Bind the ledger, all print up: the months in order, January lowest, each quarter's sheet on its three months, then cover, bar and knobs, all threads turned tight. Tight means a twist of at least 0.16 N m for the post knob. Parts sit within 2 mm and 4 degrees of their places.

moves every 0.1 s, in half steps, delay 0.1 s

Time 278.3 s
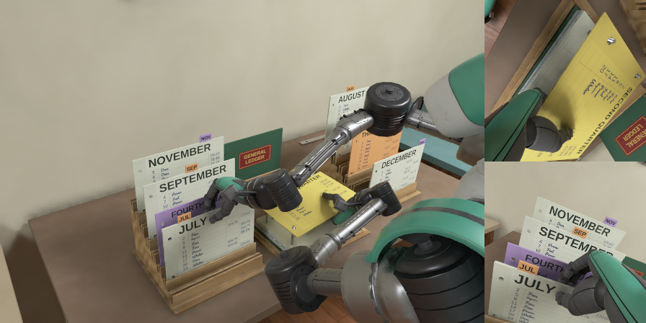C529 R486638440456589513457467584003t515538625i524556626m506556625r490540566l479539559e581584466 L562659489462504592507400507000t513458624i517445625m504447625r488449620l473450609e528636389

Rt500501500i500496500m500499500 L501518498
Rt501513495i498495497m499495497r500500499l500500499 L499520497
Rt503525489i497490494m499490494r500500497l501500497 L500520500
Rt504533483i496486492m499486491 L500518500
Rt504530485r500500497l501501497
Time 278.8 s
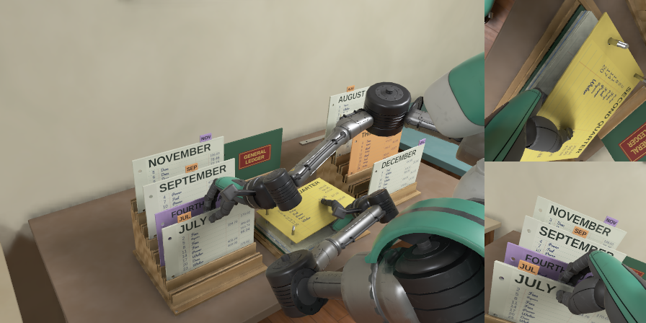C529 R486638441457589512456467584000t515540624i524554625m506555625r490540565l479539558e582584466 L562664489462504592507400507000t513458624i517445625m504447625r488450620l473450609e528638388

Ri496484493m497485491r500500497l501500497 L500504500
Rr500500497l500500498
Rr500500497l500500498 Li503520490m501506497
hold
Rr500501497l500501498
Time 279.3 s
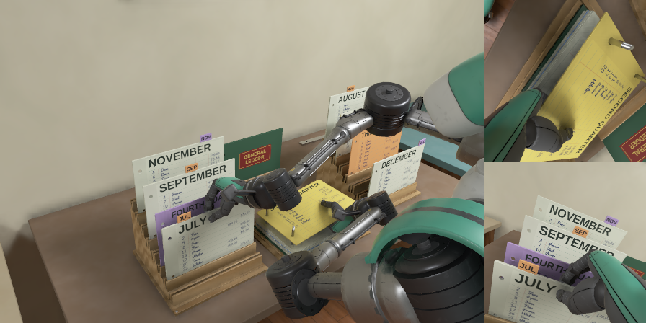C529 R486638441457589512456468584000t515541624i521554625m509554625r491540560l479539554e582585466 L562665489462504592507400507000t514458624i518445625m504447625r488450620l473450609e528638387

L500498500i500519491
L501498498
Rm496484491r499501499l500501499
hold
hold
Rm500485491r500501499l500501499
